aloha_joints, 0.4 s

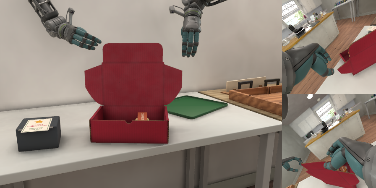R joints -50 77 -49 117 20 42 53, -11 -165 1130, -31 87 -38, 94 34 2, 30, tips 15 24 125, 21 69 125, 4 69 125, -12 70 122. L joints -44 46 -90 116 -80 -93 128, -122 145 1085, 5 -9 -99, -95 -31 -2, 30, tips 15 -25 124, 21 -69 126, 4 -69 125, -12 -70 122. Torso joints 691. Base. Camera 806 370 1145, -89 -39 -22, -40 92 -1
[-0.765, 0.811, -1.568, 2.016, -1.401, -1.623, 2.239, 0.31, 0.015, -0.025, 0.124, 0.021, -0.069, 0.126, 0.004, -0.069, 0.125, -0.012, -0.070, 0.122, -0.876, 1.343, -0.858, 2.039, 0.349, 0.725, 0.933, 0.31, 0.015, 0.024, 0.125, 0.021, 0.069, 0.125, 0.004, 0.069, 0.125, -0.012, 0.070, 0.122, 0.691, 0.000, 0.000, 0.000]

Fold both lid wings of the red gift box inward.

[-0.765, 0.811, -1.568, 2.016, -1.401, -1.623, 2.239, 0.31, 0.015, -0.025, 0.124, 0.021, -0.068, 0.125, 0.004, -0.069, 0.125, -0.012, -0.070, 0.122, -0.841, 1.243, -0.891, 2.003, 0.287, 0.671, 0.948, 0.31, 0.015, 0.025, 0.125, 0.021, 0.069, 0.125, 0.004, 0.069, 0.125, -0.012, 0.070, 0.122, 0.691, 0.000, 0.000, 0.000]
